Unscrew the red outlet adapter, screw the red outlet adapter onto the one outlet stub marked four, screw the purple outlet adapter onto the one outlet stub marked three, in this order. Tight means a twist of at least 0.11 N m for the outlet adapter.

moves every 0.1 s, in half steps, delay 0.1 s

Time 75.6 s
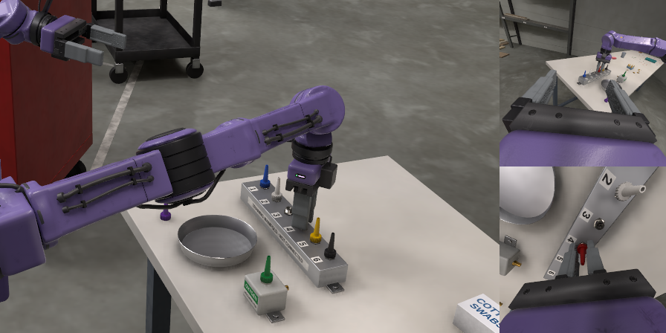C528 R538693568500600499557501582019e484633503 L444643636595511471471500404094e317656618

R500500500500650500500e496492501
R500500500500652500500
R500500500499652498500
R500500500499650498500
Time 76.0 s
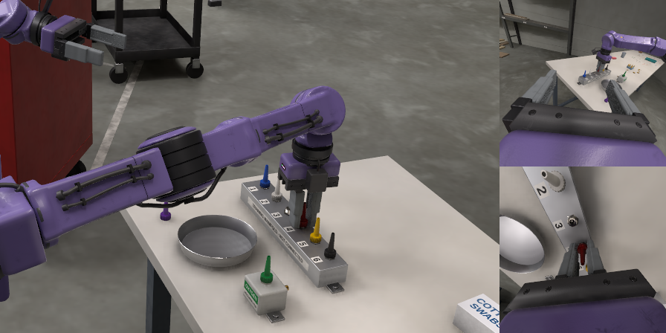C528 R538693568500600500600500508019e484632504 L444643636595511471471500404094e317656618

R500500500499650498500
R500500500499650498500
R500500500499652498500
R500500500499652498500
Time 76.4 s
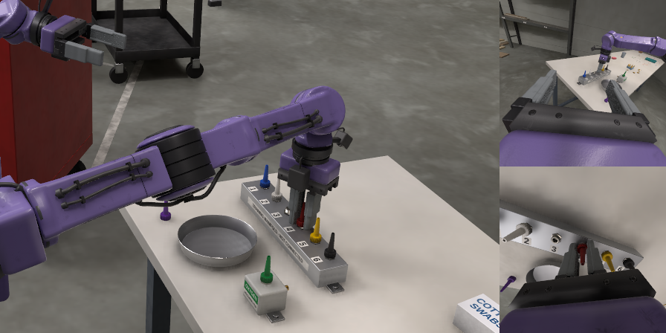C528 R538693568500600500569500428019e484632504 L444643636595511471471500404094e317656618

R500500500499652498500
R500500500499650498500
R500500500499650498500
R500500500499650498500
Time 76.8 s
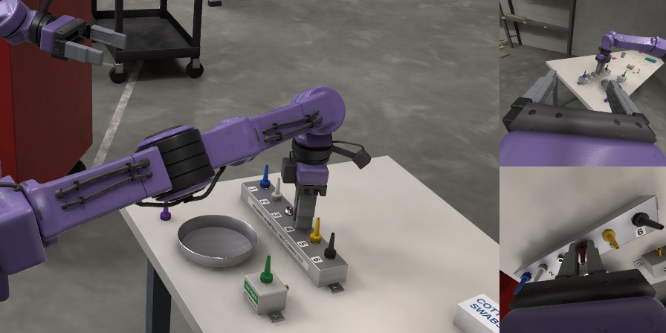C528 R538693568500600500488500401019e484633504 L444643636595511471471500404094e317656618

R500500500499652498500
R500500500500652500500
R500500500500652500500
R500500500500652500500
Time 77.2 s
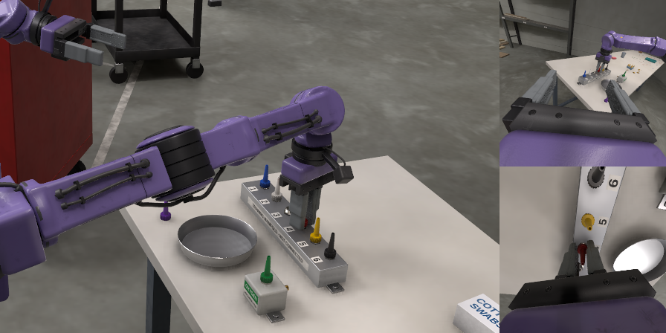C528 R538693568500600500415500447019e484633504 L444643636595511471471500404094e317656618

R500500500500650500500
R500500500502650499500
R500500500502648499500
R500500500500630500500
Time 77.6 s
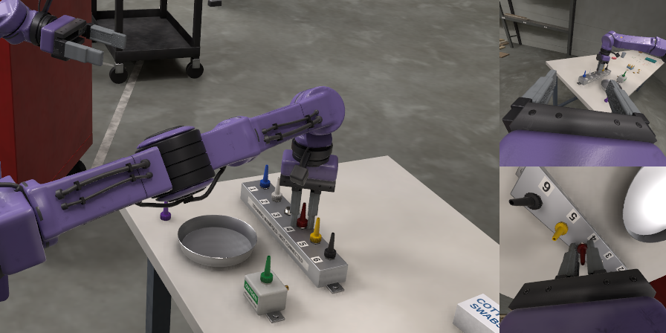C528 R538693568500600500405500532019e484632503 L444643636595511471471500404094e317656618

R500500500500604500500
R500500500500564500500
hold
R500500500500510500500
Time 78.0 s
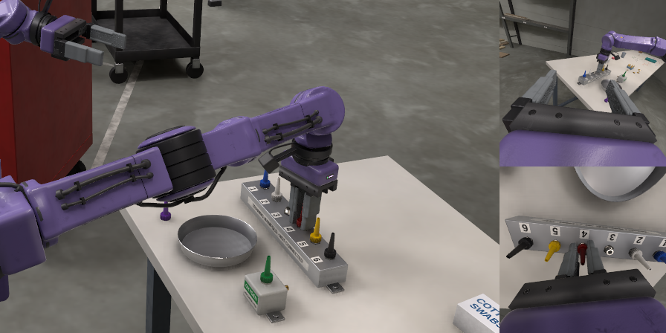C528 R538693568500600500437500578019e484632503 L444643636595511471471500404094e317656618

hold
hold
hold
R500500500500476500510
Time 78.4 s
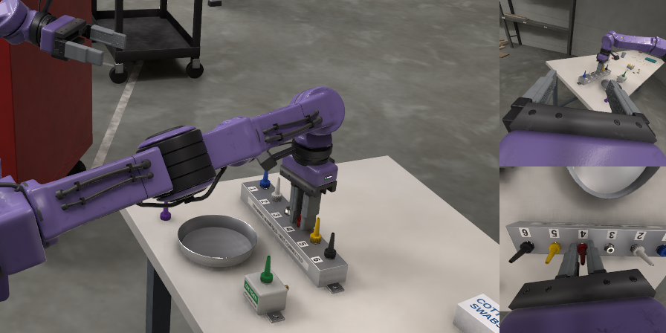C528 R538693568500600500439500579019e484632503 L444643636595511471471500404094e317656618

R500500500500446500508
R500500500500408500500
R500500500500378500500
R500500500500360500500
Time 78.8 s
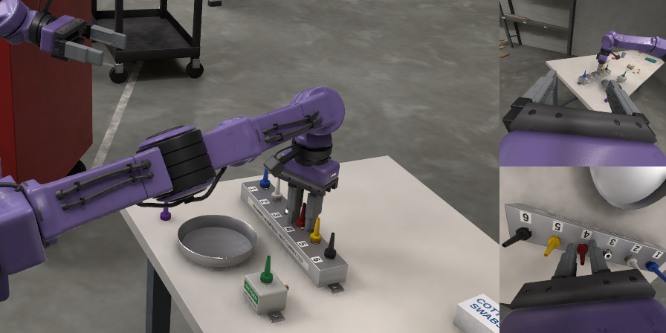C528 R538693568500600500411500545027e484632503 L444643636595511471471500404094e317656618

R500500500500352500500
R500500500500352500500
R500500500500350500500
R500500500500350500500
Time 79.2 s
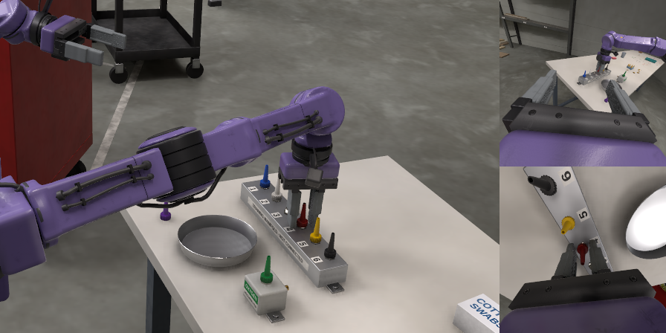C528 R538693568500600500408500461027e484633503 L444643636595511471471500404094e317656618

R500500500500350500500
R500500500500350500500
R500500500500350500500
R500500500500350500500
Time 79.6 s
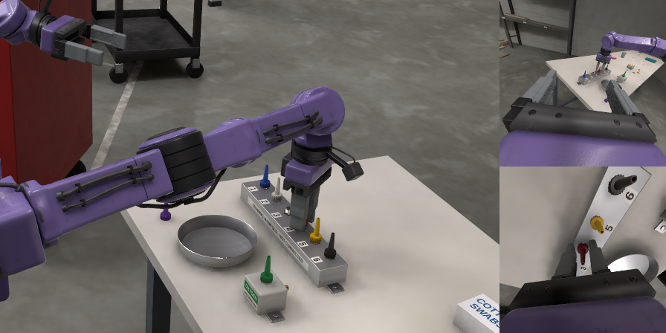C528 R537693568500600500472500404027e484633503 L444643636595511471471500404094e317656618

R502500499500350500500
R500500500500350500500
R500500500500350500500
R500500500500350500500
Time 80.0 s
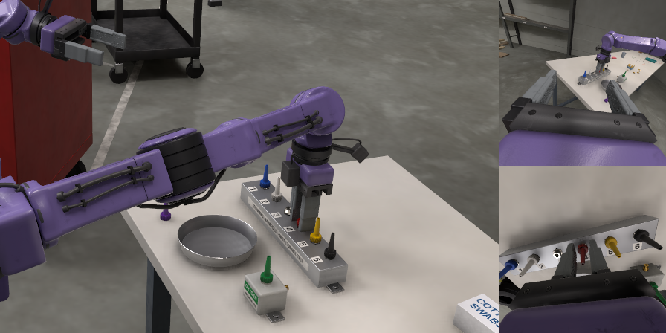C528 R537693568500600500556500417027e484633503 L444643636595511471471500404094e317656618

R500498500500350500500
R500498500500350500500
R500500500500350500500
R502500499500352500500
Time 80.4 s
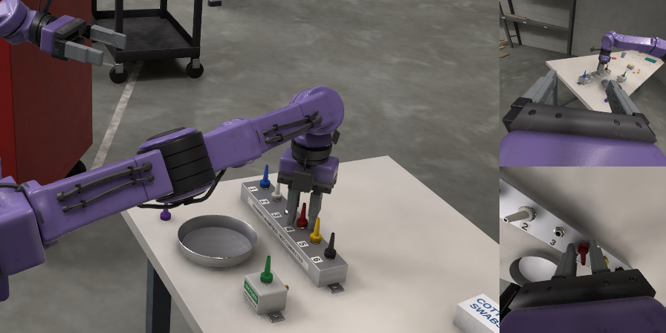C528 R537693568500600500600500491027e485633503 L444643636595511471471500404094e317656618

R502500499498352501500
R500500500498350501500
R500500500498350501500
R500500500500350500500
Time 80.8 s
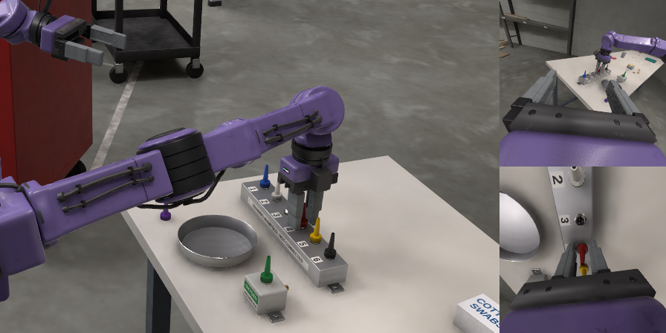C528 R538693568500600499571500571027e484633503 L444643636595511471471500404094e317656618

R499500498501354502500
R499500498500372500500
R500500500498396501500
R500500500498432501500
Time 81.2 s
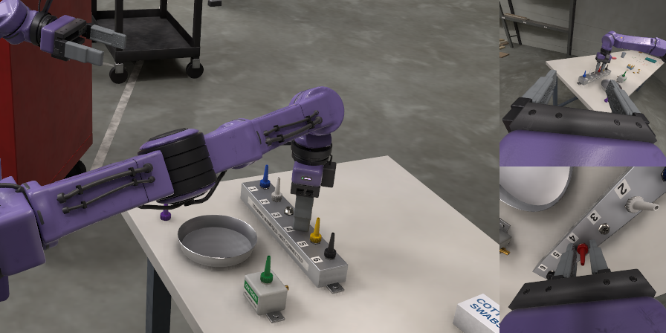C528 R538693568500600500501500600027e485633503 L444643636595511471471500404094e317656618

R500500500498464501491
R500500500500506500500
R500500500502542499491
R500500500502584499500
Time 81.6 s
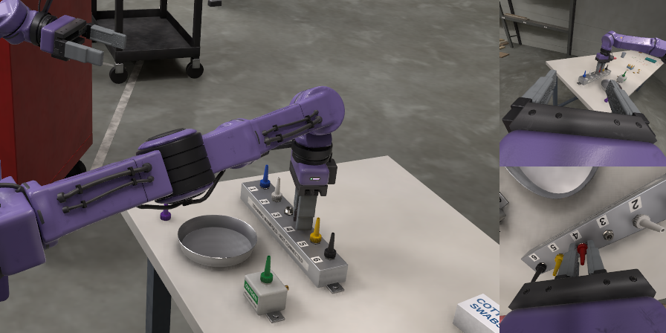C528 R538693568500600499495501600019e484633503 L444643636595511471471500404094e317656618

R500500500500616500500
R500500500500636500500
R498500501502642499500e500494503
R498500501502642499500
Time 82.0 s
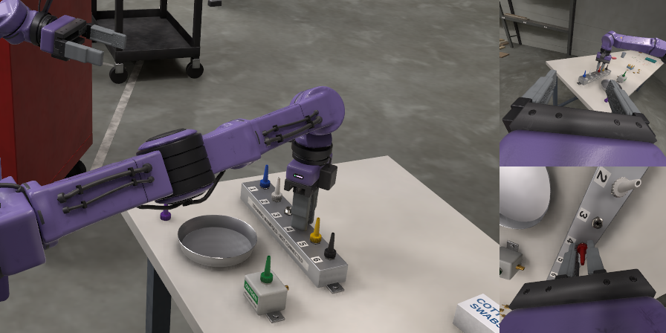C528 R538693568500600499562501578019e484633503 L444643636595511471471500404094e317656618

R498500501502644499500
R498500501500644500500
R500500500500644500500
R500500500500644500500
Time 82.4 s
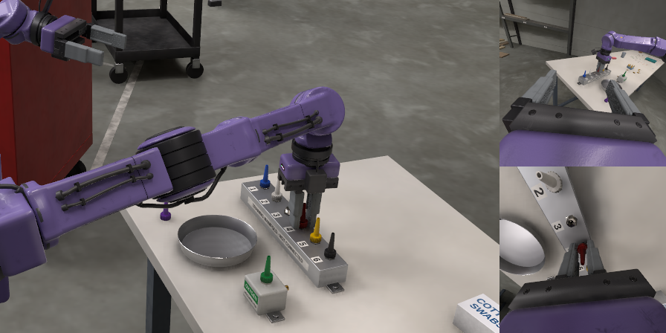C528 R538693568500600499600500505019e484633504 L445643636595511471471500404094e317656618

R500500500500642497500
R500500500500644497500
R500500500499644498500
R500500500500644500500
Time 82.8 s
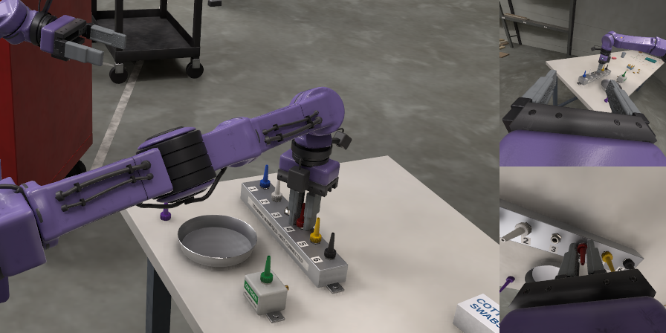C528 R538693568500600500570500429019e484633503 L445643636595511471471500404094e317656618

R500500500500644500500
R500500500499644498500
R500500500499644498500
R500500500499644498500
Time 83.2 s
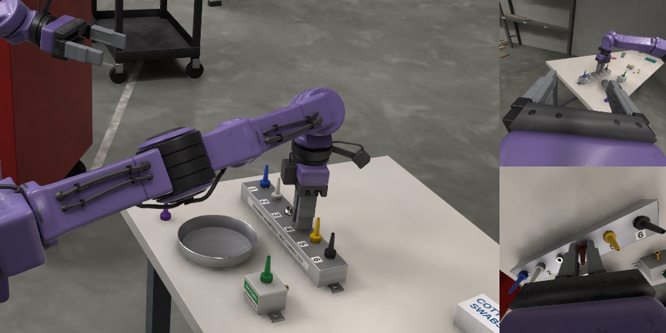C528 R538693568500600500493500400019e484633503 L444643636595511471471500404094e317656618

R500500500500642500500
R500500500500644500500
R500500500500644500500
R500500500500644500500
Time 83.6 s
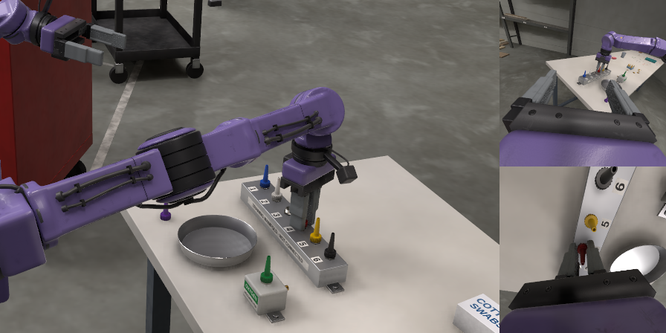C528 R538693568500600500421500439019e484633503 L444643636595511471471500404094e317656618

R500500500500640500500
R500500500500630500500
R500500500500614500500
R500500500500592500500e497494500
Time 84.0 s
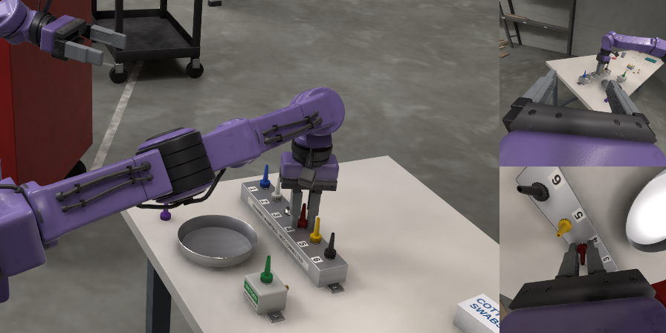C528 R538693568500600500401500511019e484633503 L444643636595511471471500404094e317656618

R500500500500572500500
R500500500500544500500
hold
R500500500500508500500
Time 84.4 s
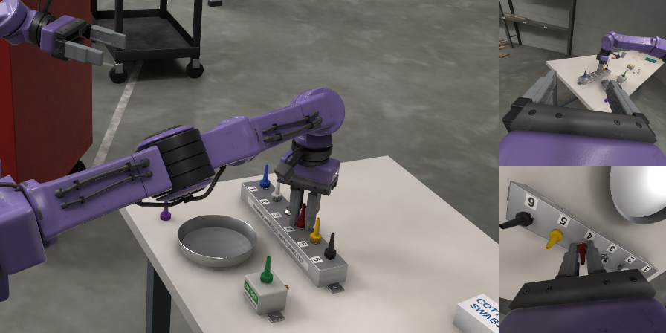C528 R538693568500600500409500542019e484633504 L444643636595511471471500404094e317656618

hold
hold
hold
R500500500500510500500
R500500500500520500500
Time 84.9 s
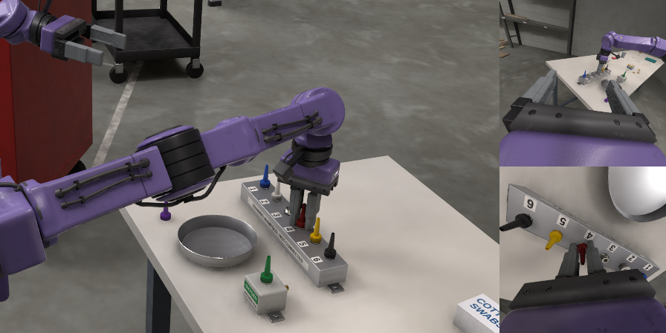C528 R538693568500600500410500543019e484633504 L444643636595511471471500404094e317656618

R500500500500534500500
R500500500500544500500
R500500500499550498500
R499500498500552500500
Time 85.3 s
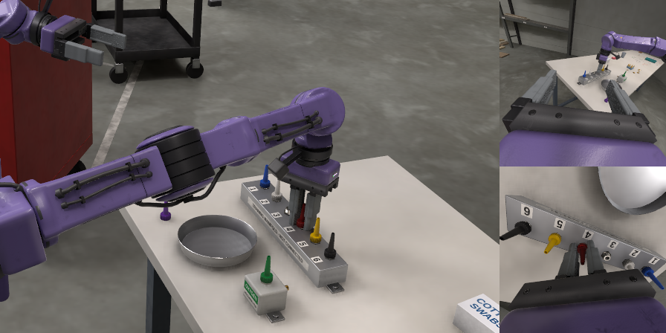C528 R538693568500600500419500559019e484633504 L444643636595511471471500404094e317656618

R499498498500546500500
R499498498500536500500
R500498500500522500500
hold
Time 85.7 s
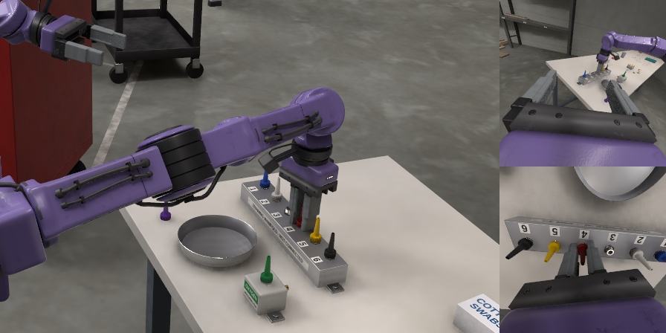C528 R538693568500600499437500577019e484632504 L445643636595511471471500404094e317656618

hold
hold
hold
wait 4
R500498500500476500510
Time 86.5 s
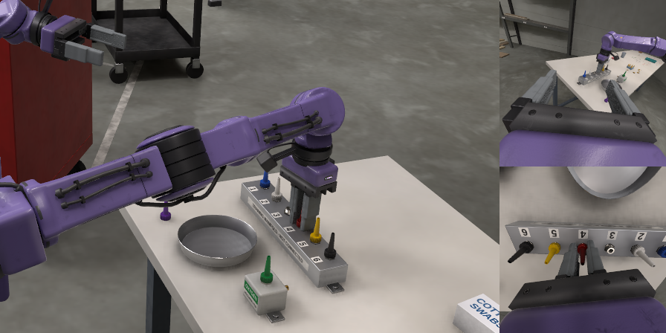C528 R538693568500600499439500579019e484633504 L444643636595511471471500404094e317656618

R500498500500448500509
R498498501500410500500
R500500500500380500500
R500500500500362500500
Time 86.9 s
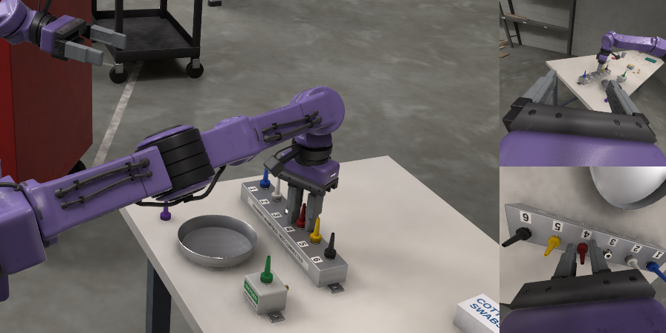C528 R538693568500600499411500546028e484632504 L444643636595511471471500404094e317656618

R500500500500354500500
R499500498500352500500
R500500500500352500500
R502500499498352501500
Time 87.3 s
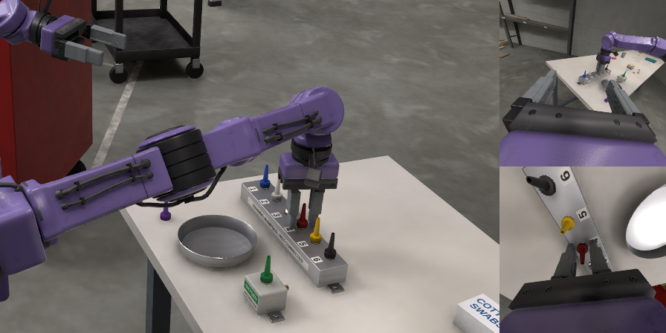C528 R537693568500600500407500462028e484632503 L444643636595511471471500404094e317656618

R500500500498352501500
R500500500498350501500
R500500500500350500500
R500500500500350500500
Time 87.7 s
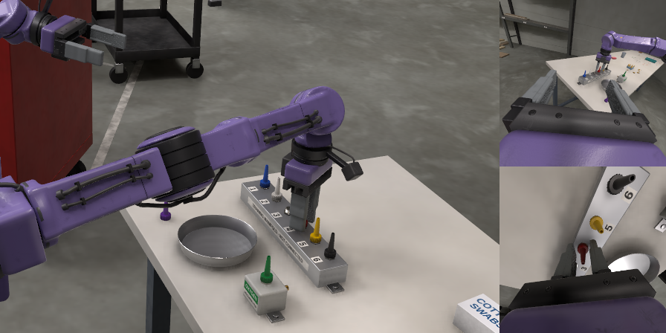C528 R538693568500600499470499405028e484633504 L444643636595511471471500404094e317656618

R500498500500352500500
R500498500500352500500
R500498500501352502500
R500500500501352502500
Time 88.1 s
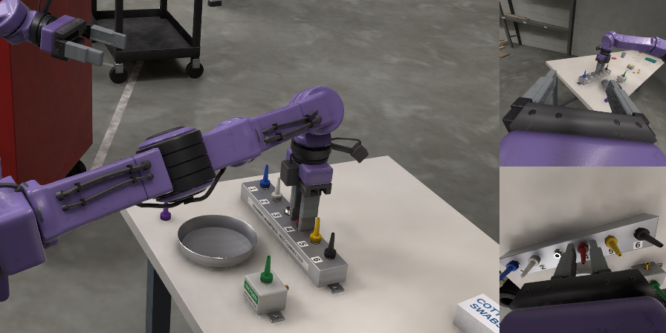C528 R537693568500600499554499416028e484633503 L444643636595511471471500404094e317656618

R502500499498352501500
R502500499500352500500
R500500500500352500500
R500500500500352500500
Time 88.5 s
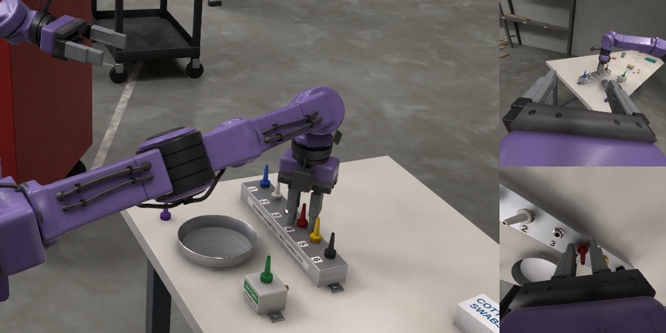C528 R538693568500600500599500487028e484633503 L444643636595511471471500404094e317656618

R500500500500354500500
R500500500498372501500
R500500500498398501500
R499500498498432501500
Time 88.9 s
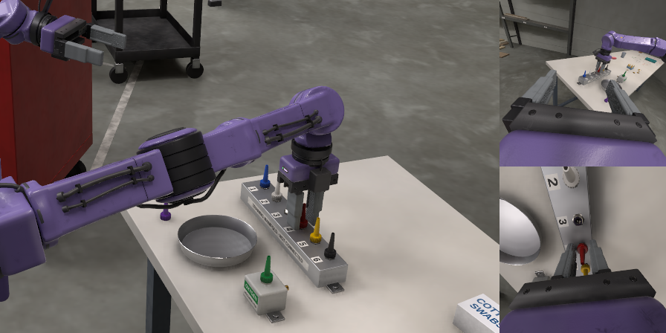C528 R538693568500600499580500560028e484633504 L444643636595511471471500404094e317656618

R499500498500464500491
R499500498500498500500
R500500500500528500491
R500500500500558500500
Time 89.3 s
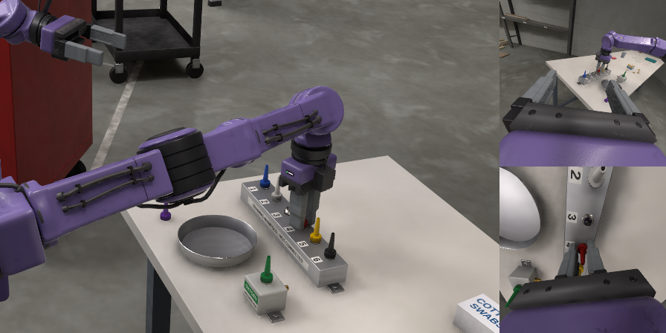C528 R538693568500600499574500567019e484633503 L444643636595511471471500404094e317656618

R500500500500578500500
R500500500502582499500
R500500500502576499500
R500500500500564500500
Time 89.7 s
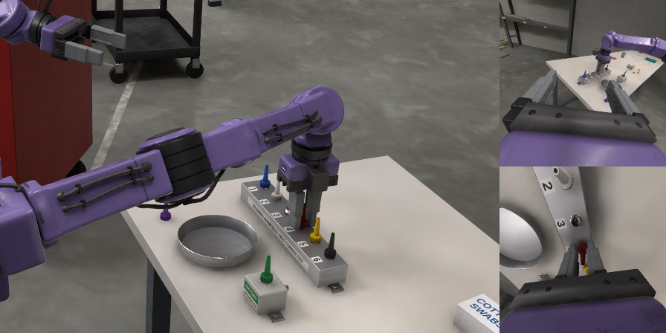C528 R538693568500600499596500529020e485633503 L444643636595511471471500404094e317656618

R500500500500550500500
R500500500500532500500
hold
hold
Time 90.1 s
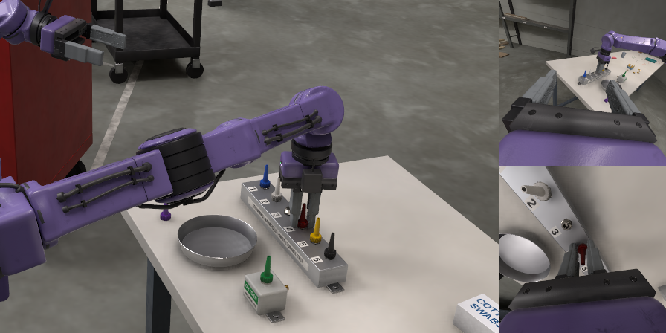C528 R538693568500600499600500507019e484633503 L444643636595511471471500404094e317656618

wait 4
R500502497
hold
hold
hold
R499502498500508500500
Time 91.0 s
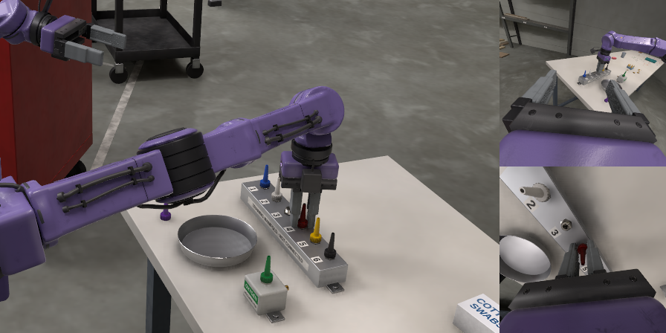C528 R538693568500600500600500506019e484633503 L444643636595510471471500404094e317656618

R499502498500518500500
R499502498500532500500
R499502498500544500500
R499502498500550500500
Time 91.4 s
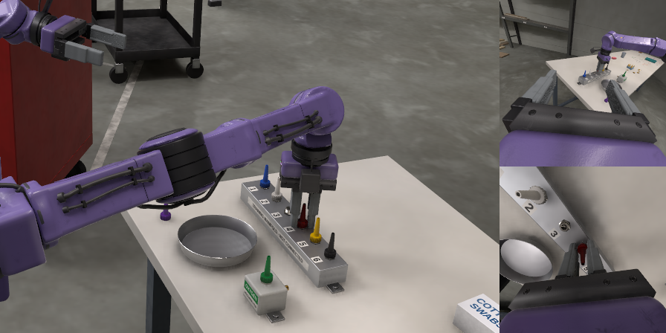C528 R538693568500600500600500495019e485633503 L445643636595511471471500404094e317656618

R500502500500552500500
R500502500500546500500
R500500500500538500500
R500500500500524500500
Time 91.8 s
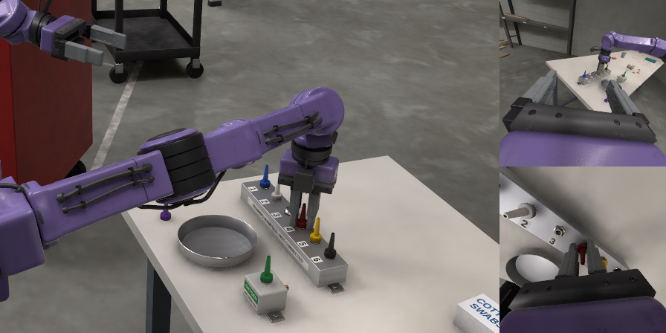C528 R538693568500600500595500468019e485633503 L444643636595511471471500404094e317656618

hold
hold
hold
R500500500500500500511
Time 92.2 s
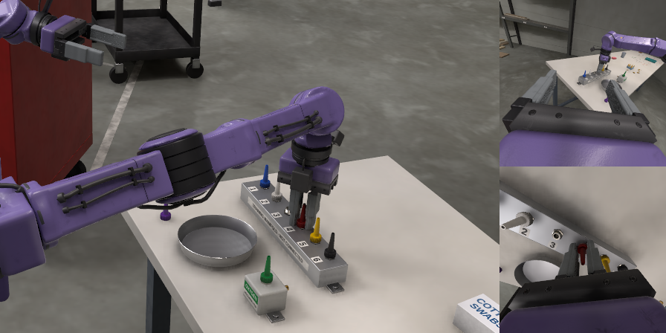C528 R538693568500600500592500461019e485633503 L444643636595511471471500404094e317656618

hold
hold
hold
R499498498
R499488498
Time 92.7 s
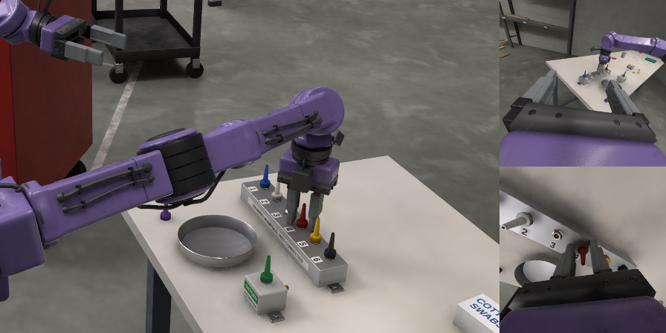C528 R538693568500600500592500461030e484633503 L444643636595511471471500404094e317656618

R500472500
R500448500
R498428501500500500504
R484420504504500499500e497440482
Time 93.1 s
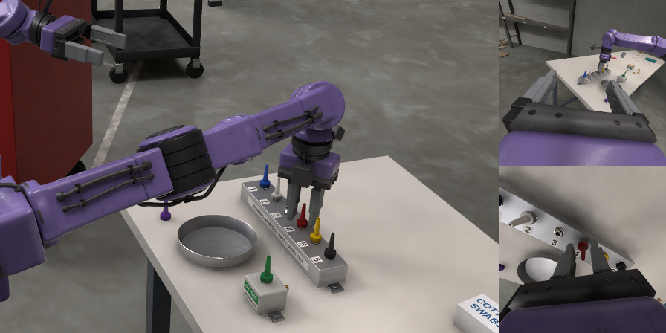C528 R538688568500600500592500461030e484630503 L445643636595511471471500404094e317656618

R463426510509500496500e511422453
R434456515515500494500
R410488523521500492500
R392512528526500489500
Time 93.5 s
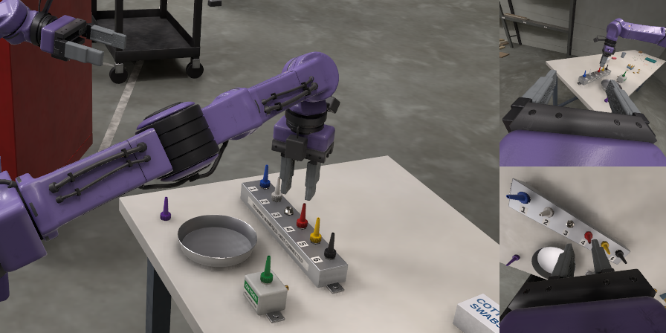C528 R531677570503600505592499461034e486618493 L444643636595510471471500404094e317656618

R381522534529500489500
R377524534531500488500
R375526535532500489500
R377526534532500489500
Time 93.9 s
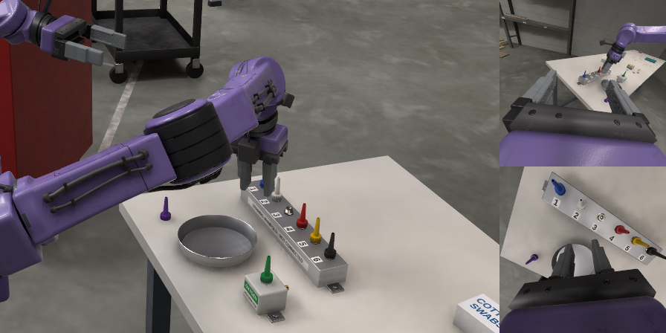C528 R511681575511597521592498460034e489613481 L444643636595510471471500404094e317656618

R377526534530498491500
R378526533529498489500
R380526532529500489500
R394522527526500491500
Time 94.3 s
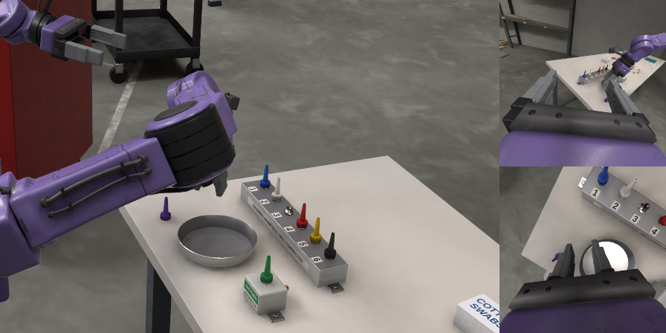C528 R491685581517591538592499461034e489611480 L445643636595511471471500404094e317656618

R415518522520500493500
R448510513514500495500
hold
hold
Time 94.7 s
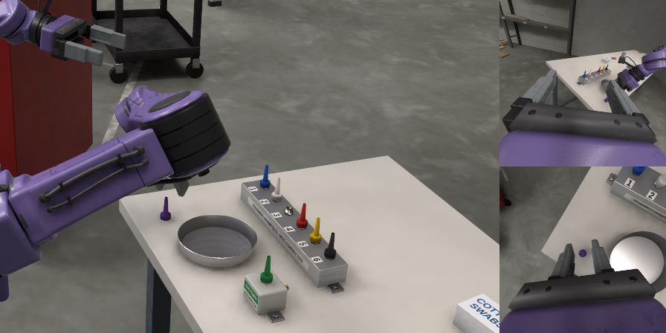C528 R477688584521585548592499460034e488610483 L444643636595510471471500404094e317656618

hold
R500500500
hold
R500504500
R499514498
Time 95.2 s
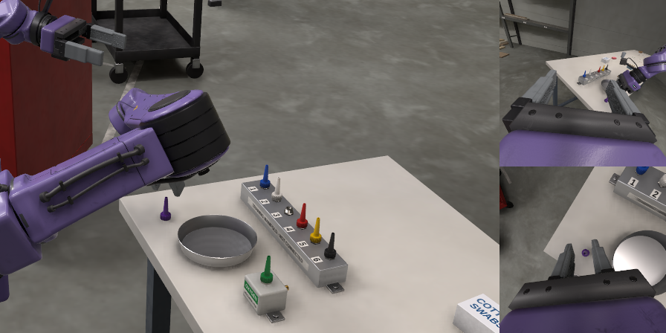C528 R477688584521585548592500460034e488611483 L444643636595511471471500404094e317656618

R500528497
R500544497
R500554497
R499552498
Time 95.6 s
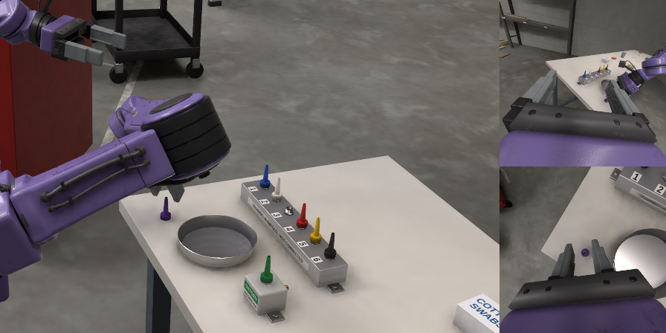C528 R477693584521585548592500460034e489613484 L444643636595511471471500404094e317656618

R499544498
R500528500
R500518500
hold
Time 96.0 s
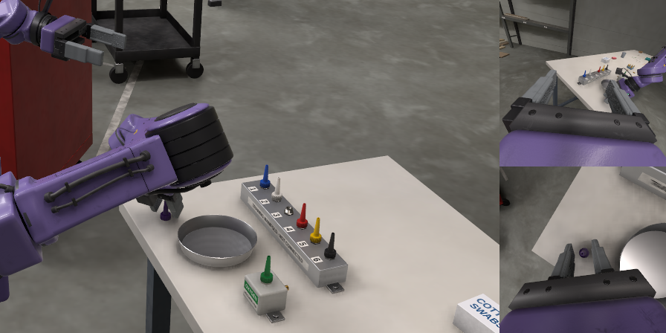C528 R477700584521585548592500460034e489617486 L444643636595511471471500404094e317656618

hold
hold
R500500500500500500466
hold
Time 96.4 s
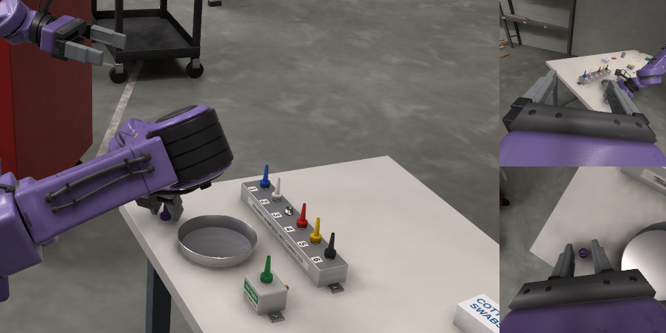C528 R477701584521585548592500460023e489617486 L444643636595511471471500404094e317656618

hold
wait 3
R502488499
R502472499
R500448500
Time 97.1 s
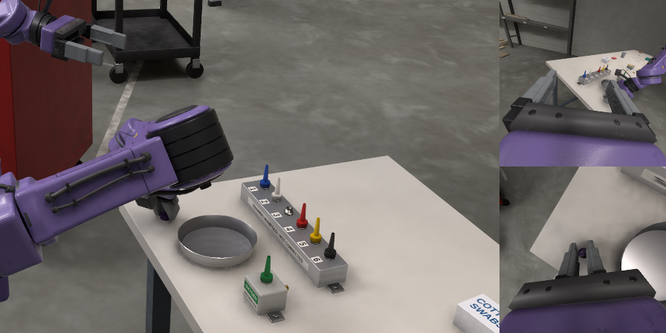C528 R477700584521585548592500460019e489616485 L444643636595511471471500404094e317656618

R502430499500498500500
R512420499500492500500
R530420498500484500500
R563440499498470501500
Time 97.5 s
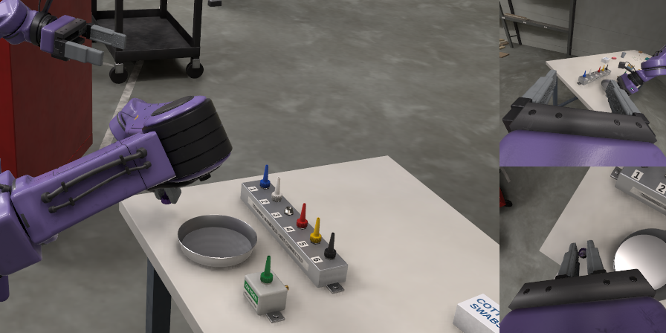C528 R478689584520585549593499463019e489611480 L444643636595510471471500404094e317656618

R592466498498454501500
R613488496501444502500
R621498494501440502500
R623500493503438500500
